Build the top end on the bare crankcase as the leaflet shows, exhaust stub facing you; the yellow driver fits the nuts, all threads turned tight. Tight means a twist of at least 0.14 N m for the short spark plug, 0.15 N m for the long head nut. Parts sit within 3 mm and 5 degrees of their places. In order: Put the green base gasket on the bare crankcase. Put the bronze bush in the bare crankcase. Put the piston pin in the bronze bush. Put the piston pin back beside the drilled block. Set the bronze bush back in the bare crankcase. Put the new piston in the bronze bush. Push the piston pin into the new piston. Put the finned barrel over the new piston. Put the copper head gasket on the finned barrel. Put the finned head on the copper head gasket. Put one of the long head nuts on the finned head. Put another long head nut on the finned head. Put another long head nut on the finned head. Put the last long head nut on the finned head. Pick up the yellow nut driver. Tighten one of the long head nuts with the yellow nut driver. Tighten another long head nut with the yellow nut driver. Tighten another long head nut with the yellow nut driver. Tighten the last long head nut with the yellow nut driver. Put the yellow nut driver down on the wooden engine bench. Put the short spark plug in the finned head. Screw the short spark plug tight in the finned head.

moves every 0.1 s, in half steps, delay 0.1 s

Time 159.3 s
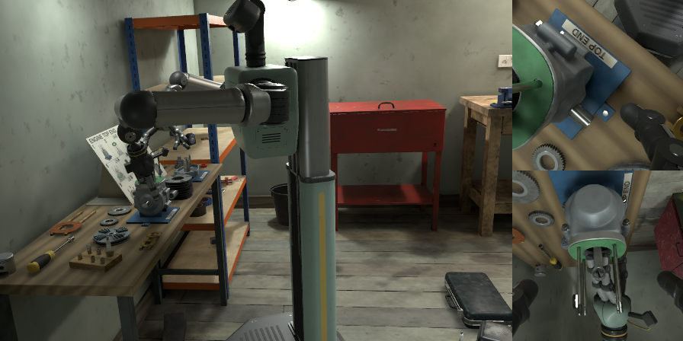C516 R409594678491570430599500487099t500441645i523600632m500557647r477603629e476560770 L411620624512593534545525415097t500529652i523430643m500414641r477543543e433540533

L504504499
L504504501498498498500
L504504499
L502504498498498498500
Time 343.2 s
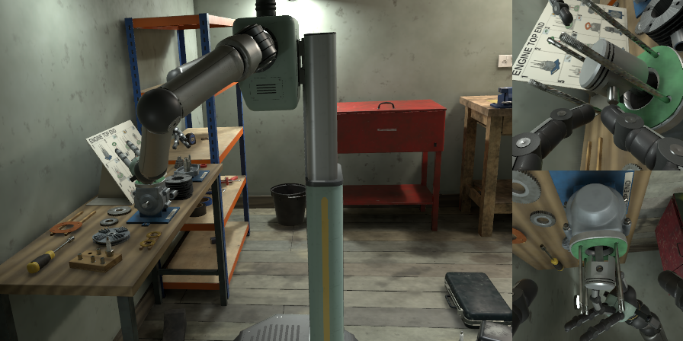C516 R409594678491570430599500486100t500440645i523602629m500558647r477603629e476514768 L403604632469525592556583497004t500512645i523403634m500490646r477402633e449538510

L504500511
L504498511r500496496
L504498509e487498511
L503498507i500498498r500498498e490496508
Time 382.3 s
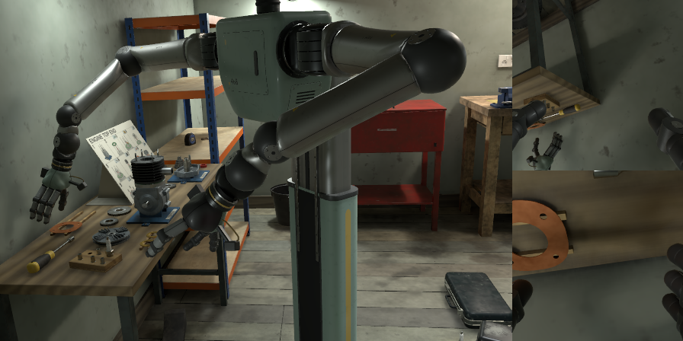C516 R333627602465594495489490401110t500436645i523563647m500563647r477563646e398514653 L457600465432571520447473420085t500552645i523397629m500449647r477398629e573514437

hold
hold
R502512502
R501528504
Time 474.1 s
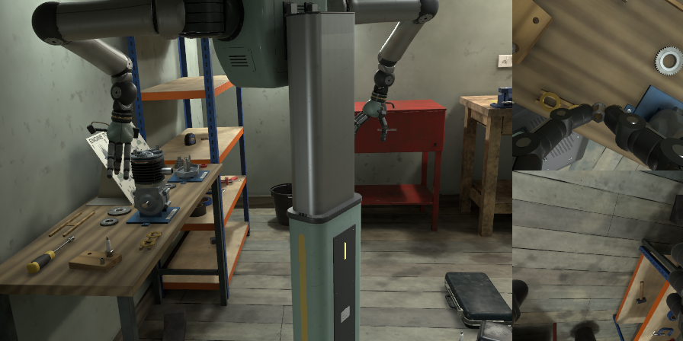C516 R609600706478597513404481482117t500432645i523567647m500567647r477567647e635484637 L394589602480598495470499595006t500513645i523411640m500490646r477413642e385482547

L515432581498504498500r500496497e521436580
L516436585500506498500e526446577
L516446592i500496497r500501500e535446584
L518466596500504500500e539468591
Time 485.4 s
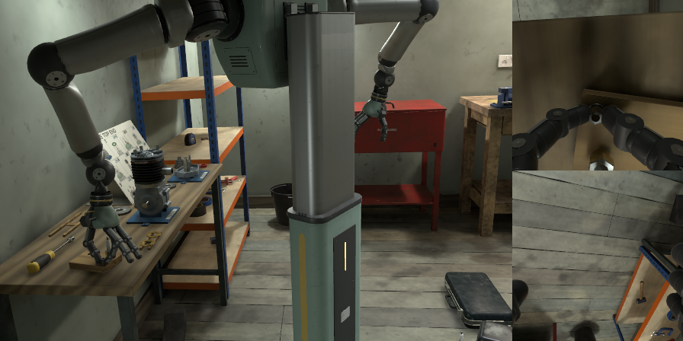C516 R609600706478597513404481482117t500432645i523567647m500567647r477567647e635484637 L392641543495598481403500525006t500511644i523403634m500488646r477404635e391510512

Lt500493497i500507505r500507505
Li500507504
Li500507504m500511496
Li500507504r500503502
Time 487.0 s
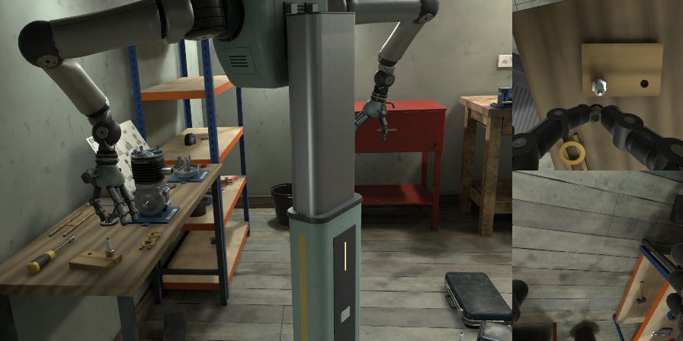C516 R609600706478597513404481482117t500432645i523567647m500567647r477567647e635484637 L396613560492598483411500545005t500511644i523422645m500488646r477422645e388498515

L524446585500530500500
L522446585500530498500e485476577
L522444587502530498500e488458583
L522444585502530500500e493454587
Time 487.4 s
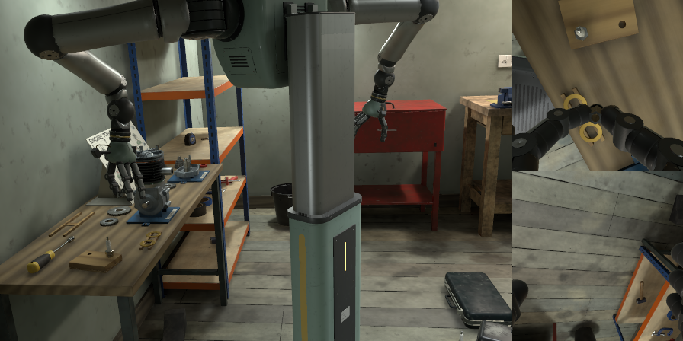C516 R609600706478597513404481482117t500432645i523567647m500567647r477567647e635484637 L400601579488598486423500564005t500511644i523422645m500488646r477422645e385492531

Re500498500 L522446585500530500500e500446592
L522446585500530500500e506448592
L522446585500530500500e512446585
L522448585500530500500e520444586
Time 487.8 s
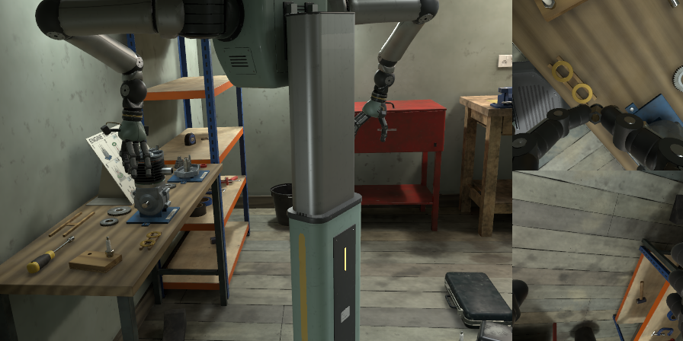C516 R609600706478597513404481482117t500432645i523567647m500567647r477567647e635484637 L405589598485598489440500580005t500511644i523422645m500488646r477422645e386481551

L522452585500530500500e522454577
L523462589500532500500e526472577
L523472591500532502500e530484578
L524486595502530502500e535494582
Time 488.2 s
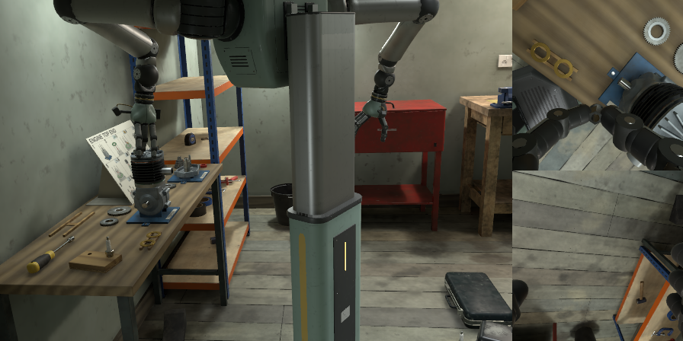C516 R610600706478597513404481482117t500432645i523567647m500567647r477567647e635484637 L409581618482598493461500592005t500511644i523422645m500488646r477422645e391473569

L525498592500528502500e538500578
L520500574500524502500
L513500550502518502500
L505498522502508500500
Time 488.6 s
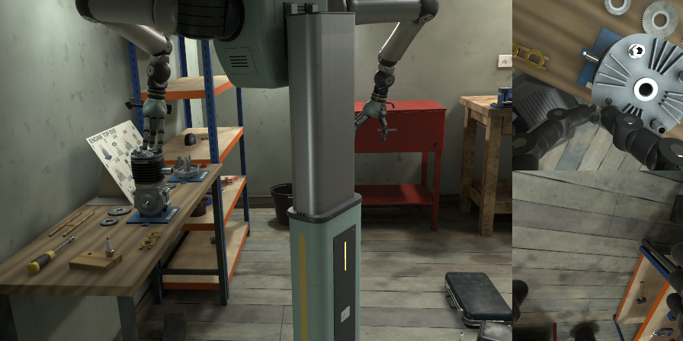C516 R610600706478597513404481482117t500432645i523567647m500567647r477567647e635484637 L414581635480598496478500597005t500511644i523422645m500488646r477422645e398474582

L500498502
hold
hold
hold
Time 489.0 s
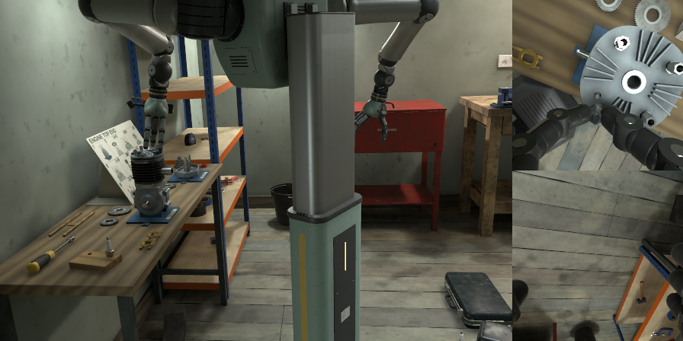C516 R609600706478597513404481482117t500432645i523567647m500567647r477567647e635484637 L413581636480598496478500598005t500511644i523422645m500488646r477422645e399474583

L500500498
L497510497496500499500
L491518496492500498500
L490522498492500498500
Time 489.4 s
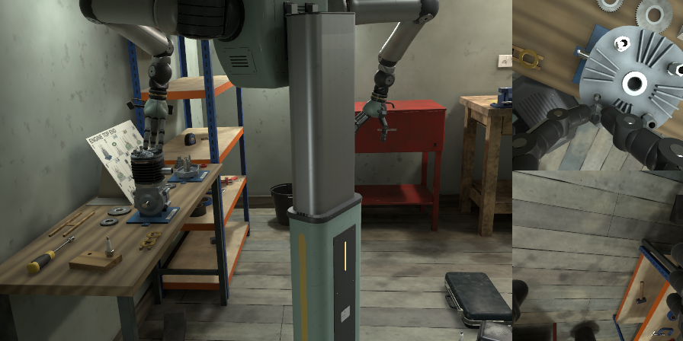C516 R610600706478597513404480482117t500432645i523567647m500567647r477567647e635484637 L413583636481598493478503598005t500511644i523422645m500488646r477422645e399475584

L494520499494500499500
L498512498
hold
hold
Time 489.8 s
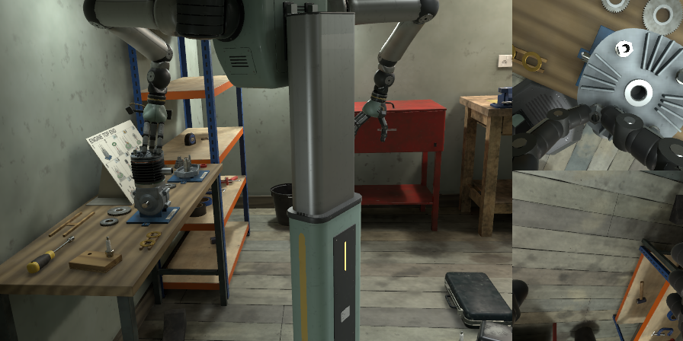C516 R609600706478597513404481482117t500432645i523567647m500567647r477567647e635484637 L412586636481598490478506597005t500511644i523422645m500488646r477422645e400477586

hold
hold
L499498496
L499496496
hold
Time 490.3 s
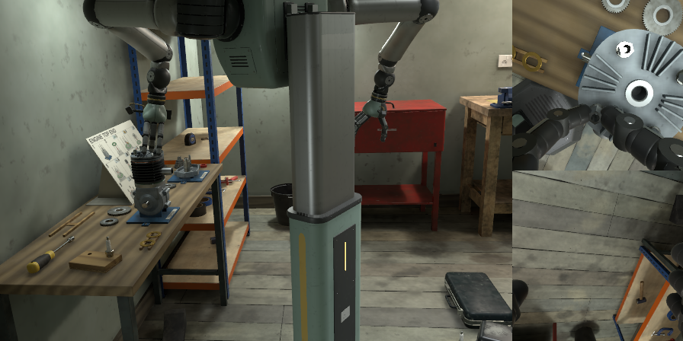C516 R609600706478597513404481482117t500432645i523567647m500567647r477567647e635484637 L412586636481598490478505597005t500511644i523422645m500488646r477422645e400477585

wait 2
L499500496
hold
L501502496
L500504498
L500506498
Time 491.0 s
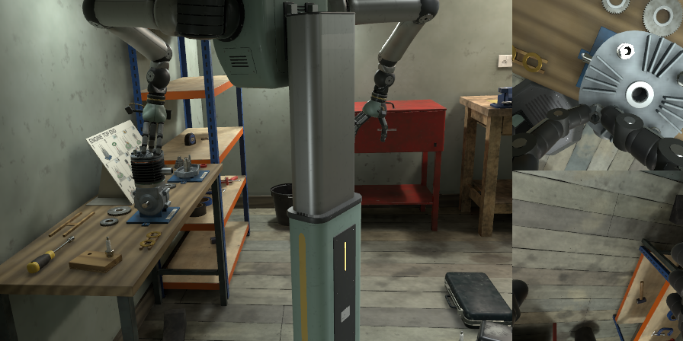C516 R609600706478597513404481482117t500432645i523567647m500567647r477567647e635484637 L412586636481598490478505597005t500511644i523422645m500488646r477422645e400478586

L501508496
L501508496
hold
L501502496
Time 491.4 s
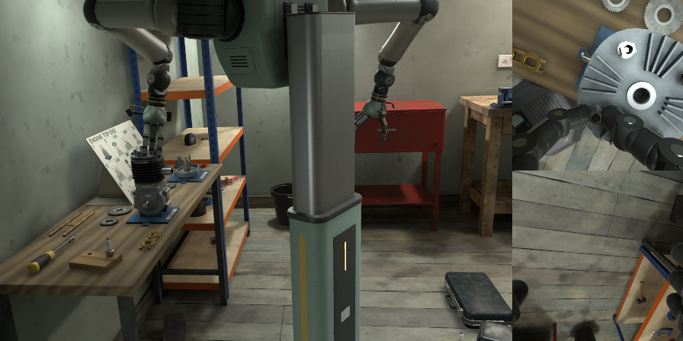C516 R610600706478597513404481482117t500432645i523567647m500567647r477567647e635484637 L412588636481598490478505597005t500511644i523422645m500488646r477422645e400478586

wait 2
Lt500495498m500509496
Lt500498500m500503499
Lt500501500m500499500
hold
Lt500501500m500499500
Lt500501500m500499500
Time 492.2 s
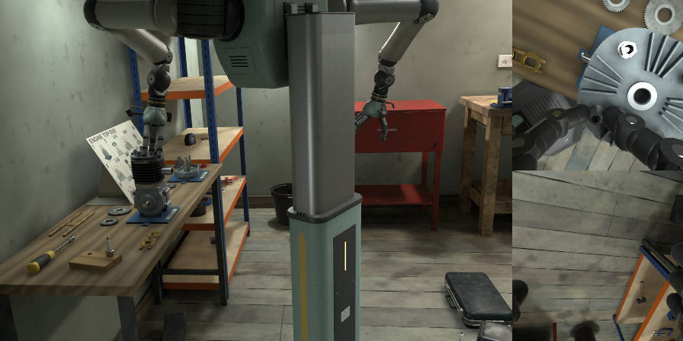C516 R609600706478597513404481482117t500432645i523567647m500567647r477567647e635484637 L412588636481598490478505597009t500513644i523422645m500486646r477422645e400479586

Lt500503500m500497500
Lm500498500
Lm500499500
Lt500503500m500501500
L500494498m500501500
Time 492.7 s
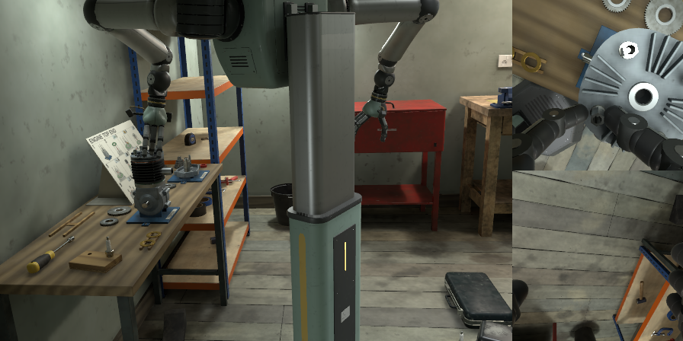C516 R609600706478597513404481482117t500432645i523567647m500567647r477567647e635484637 L412588636481598490478506597012t500514644i523422645m500485646r477422645e400479586

L500476498t500503500
L500458498e504462499
L501468496t500502500i500490495m500499500r500490495e506466501
L501488496t500502501i500483491m500498501r500484491
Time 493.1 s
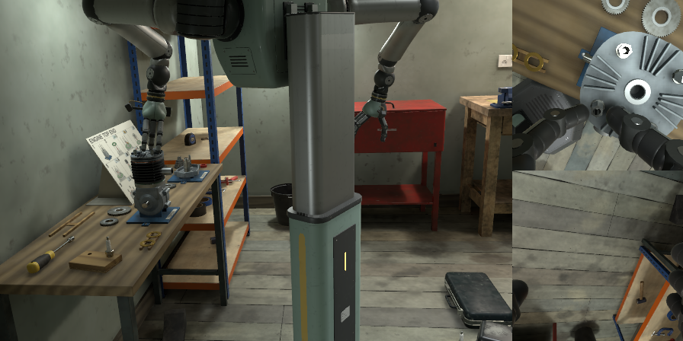C516 R610600706478597513404481482117t500432645i523567647m500567647r477567647e635484637 L412582636481598491478505597014t500517644i523420644m500485646r477420644e401473585

Li500484490r500484490
Li500487491r500486490
Li500491493m500499500r500490493
Li500493494
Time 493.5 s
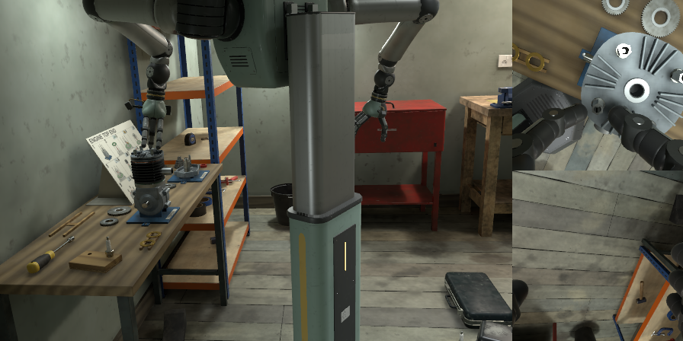C516 R609600706478597513404481482117t500432645i523567647m500567647r477567647e635484637 L412583636481598490478505597017t500518645i523401633m500484647r477401632e401473585

L494492488502498498500t500504500m500496500r500496497
L484484472506492499500t500507500i500498498m500493500
L466476451511486498500t500510500i500498498m500490500
L450466429515480495500t500511500m500489500
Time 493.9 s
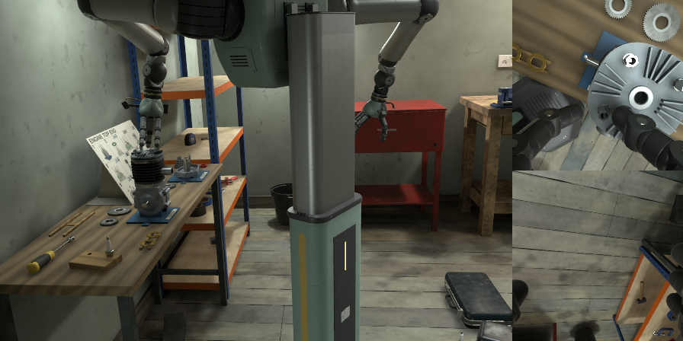C516 R610600706478597513404480482117t500432645i523567647m500567647r477567647e635484637 L408580631482598493473502596029t500524645i523401632m500478647r477397629e396471577

L441464417518476494500t500509500m500491500
L438472410518472494500
L438488412518472494500i500497498e471500364
L439508415518472494500t500502500e481512365
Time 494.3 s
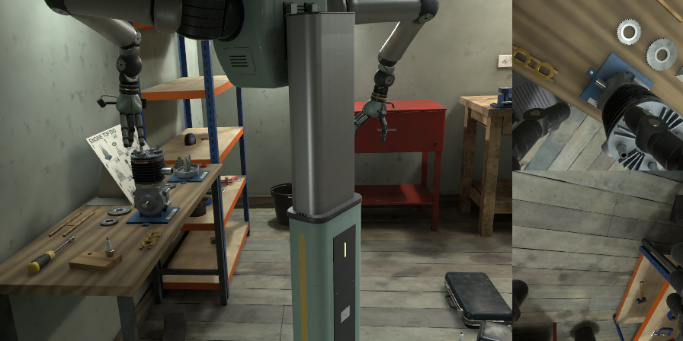C516 R609600706478597513404481482117t500432645i523567647m500567647r477567647e635484637 L395574613487599504454491588045t500532645i523402633m500469647r477397629e387469547

L443528418518474492500i500496496
L445544418516474491500
L444554422516474491500
L445558424516476491500
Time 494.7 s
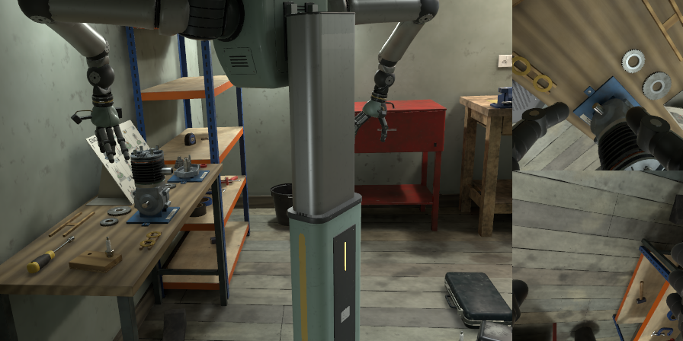C516 R610600706478597513404480482117t500432645i523567647m500567647r477567647e635484637 L383583596492599515437484576047t500533645i523398629m500469647r477397629e386478520

L447558425515476489500e521552404
L449558425515476489500
L449558425515476489500
L447558425513476487500
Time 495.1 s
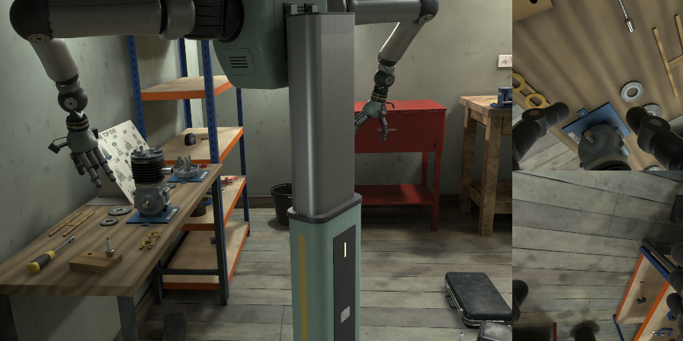C516 R609600706478597513404481482117t500432645i523567647m500567647r477567647e635484637 L372596581497597524423482561047t500533645i523398629m500469647r477397629e392487502

L449558425513476487500
L451558428513476487500
L449558427514476485500
L449558427514476485500
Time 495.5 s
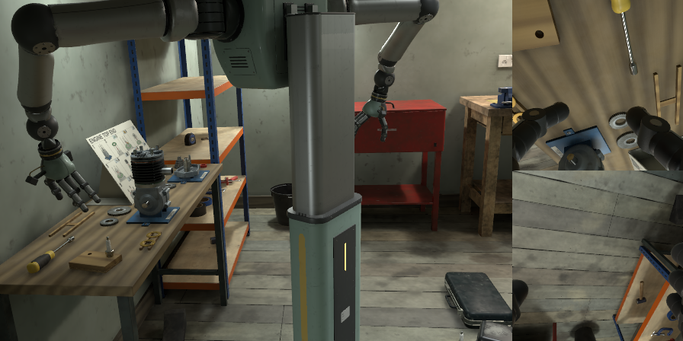C516 R609600706478597513404481482117t500432645i523567647m500567647r477567647e635484637 L360609565503594533411487544047t500533645i523398629m500469647r477397629e395493495

L449558427513476487500
L449558427513476487500
L449558427513476487500
L450558429513476487500
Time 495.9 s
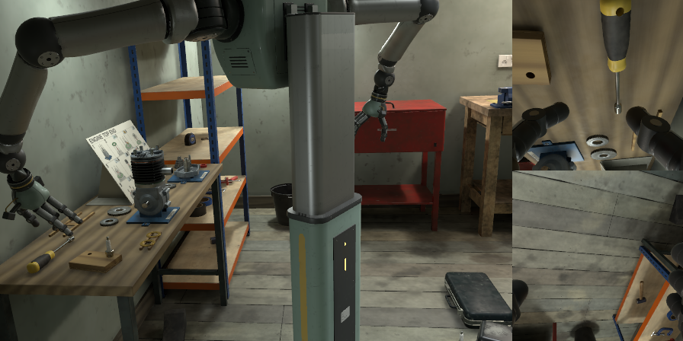C516 R609600706478597513404481482117t500432645i523567647m500567647r477567647e635484637 L349622550506590543404494526047t500533645i523398629m500469647r477397629e395501497

L457550437511478488500
L468538452508484492500
L478524469505490495500
L493510484502494498500
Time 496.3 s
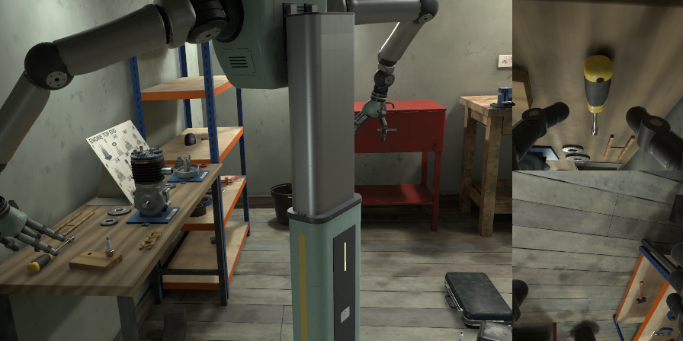C516 R609600706478597513404481482117t500432645i523567647m500567647r477567647e635484637 L341631539508586550401500514047t500533645i523398629m500469647r477397629e395512503

hold
hold
hold
L500498500
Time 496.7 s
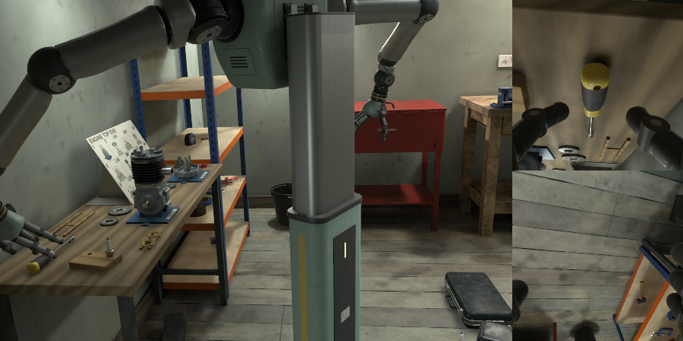C516 R609600706478597513404481482117t500432645i523567647m500567647r477567647e635484637 L341631539507586550401500513047t500533645i523398629m500469647r477397629e395512503

hold
L502498502
hold
hold
hold
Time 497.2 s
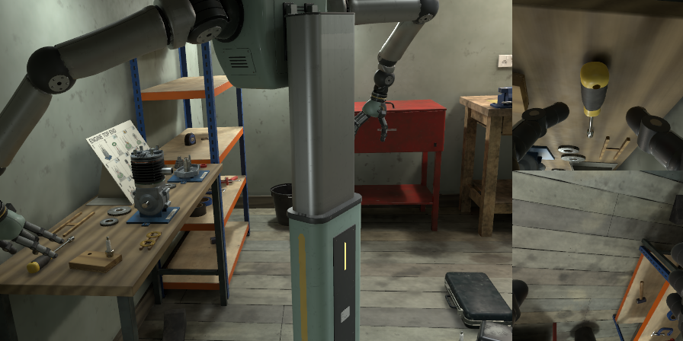C516 R609600706478597513404481482117t500432645i523567647m500567647r477567647e635484637 L341631539507586550401500513047t500533645i523398629m500469647r477397629e395512503

L502506509
L506514520
L510522531
L510526537
L508532530
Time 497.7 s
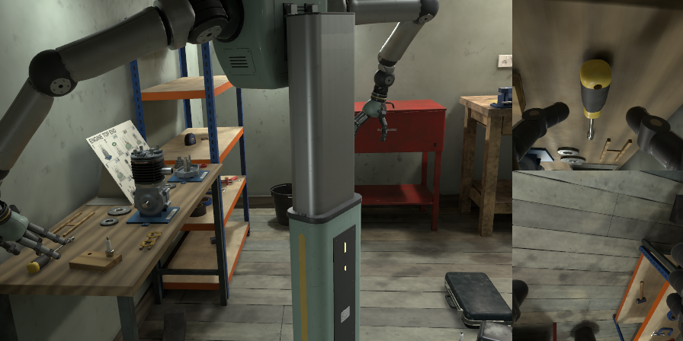C516 R609600706478597513404481482117t500432645i523567647m500567647r477567647e635484637 L343635544507586550401500513047t500533645i523398629m500469647r477397629e395516506

L506534520
L505534507
L502534500
L500528498
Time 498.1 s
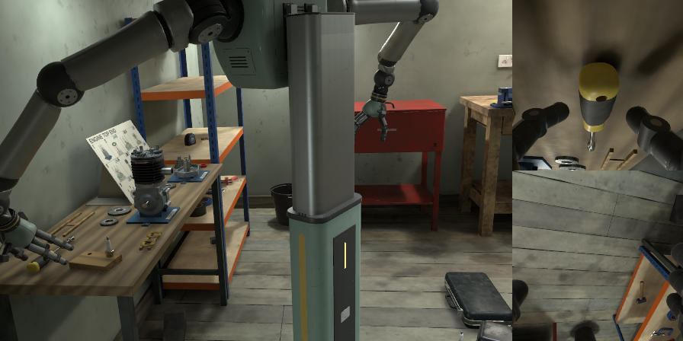C516 R609600706478597513404481482117t500432645i523567647m500567647r477567647e635484637 L343642548507586550401500513047t500533645i523398629m500469647r477397629e397524512

L502520498
hold
hold
hold
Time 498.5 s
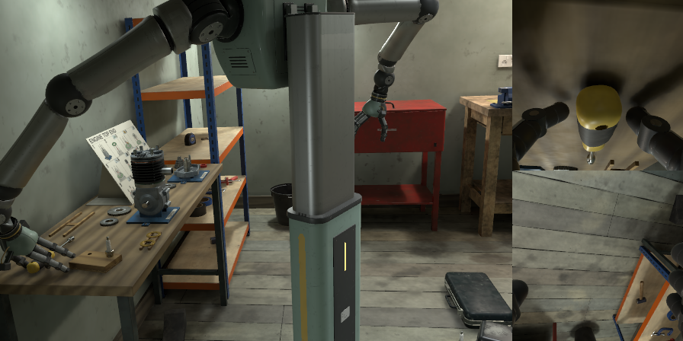C516 R609600706478597513404481482117t500432645i523567647m500567647r477567647e635484637 L343646548507586550401500513047t500533645i523398629m500469647r477397629e398527514

hold
L500500498
hold
L502496498
L503492497
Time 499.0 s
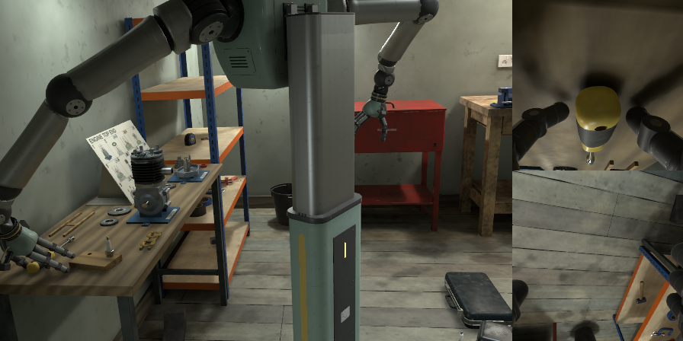C516 R609600706478597513404481482117t500432645i523567647m500567647r477567647e635484637 L343646548507586550401500513047t500533645i523398629m500469647r477397629e397527514

L501494494
hold
hold
hold
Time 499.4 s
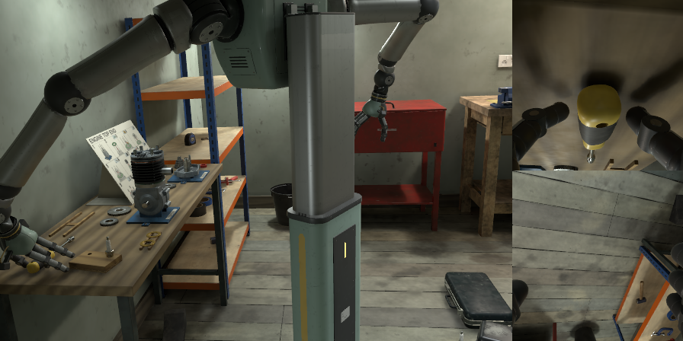C516 R609600706478597513404481482117t500432645i523567647m500567647r477567647e635484637 L343645547507586550401500513047t500533645i523398629m500469647r477397629e397526514

Lt500497500m500504500
Lt500495500m500505500
Lm500505500
Lt500495500m500505500
Lt500495500m500505500
